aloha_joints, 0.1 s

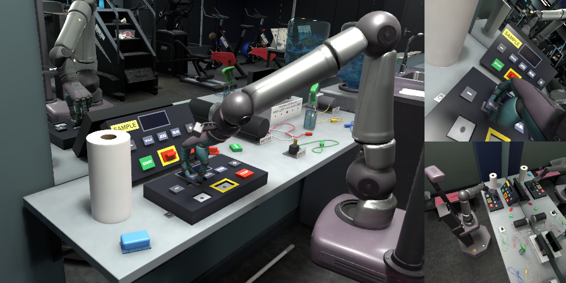R joints -5 9 31 113 -49 42 77, 466 188 67, 0 0 -100, 98 -18 0, 20, tips 16 29 124, 24 64 125, 6 63 125, -10 43 56, -22 42 51. Torso joints 476. Base. Camera -30 942 514, 48 -80 -36, -85 -53 5
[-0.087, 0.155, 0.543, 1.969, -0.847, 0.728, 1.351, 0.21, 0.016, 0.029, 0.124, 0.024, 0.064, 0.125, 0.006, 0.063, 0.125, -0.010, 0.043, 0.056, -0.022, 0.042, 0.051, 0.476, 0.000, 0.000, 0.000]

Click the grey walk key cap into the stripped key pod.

[-0.081, 0.157, 0.544, 1.973, -0.845, 0.708, 1.327, 0.05, 0.016, 0.041, 0.121, 0.023, 0.058, 0.123, 0.006, 0.056, 0.122, -0.010, 0.043, 0.056, -0.021, 0.041, 0.051, 0.476, 0.000, 0.000, 0.000]
